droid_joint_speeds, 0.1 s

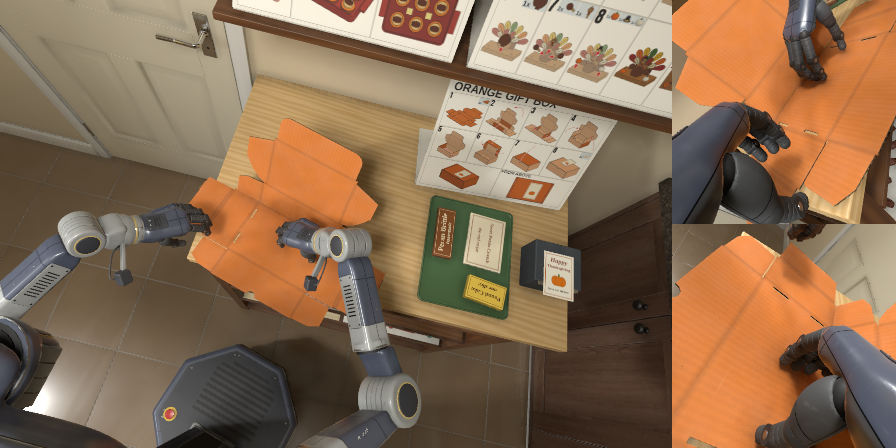R joints 24 59 -69 72 81 -72 -50, 513 -12 932, 0 0 -100, 5 100 0, 68, tips 15 7 126, 21 90 127, 4 92 125, -12 95 122, -28 95 107. L joints 101 48 -99 121 68 -54 -23, 412 214 972, 22 -16 -96, -77 58 -27, 50, tips 15 -15 124, 21 -79 125, 4 -82 126, -12 -79 122, -27 -80 109. Torso joints 632. Base. Camera 269 -149 1876, 35 9 -93, 47 -88 9

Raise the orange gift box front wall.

[-0.08, -0.04, -0.03, -0.18, 0.00, 0.04, -0.11, 0.31, 0.003, 0.108, 0.006, 0.000, -0.050, 0.006, 0.000, -0.021, 0.000, 0.000, 0.000, 0.000, 0.000, 0.000, 0.000, 0.15, 0.39, -1.25, 0.41, -0.97, 1.14, 0.90, 0.54, 0.000, 0.000, 0.000, 0.000, 0.000, 0.000, 0.000, -0.011, 0.002, 0.000, 0.000, 0.000, 0.000, 0.000, 0.000, -0.010, 0.000, 0.000, 0.00]
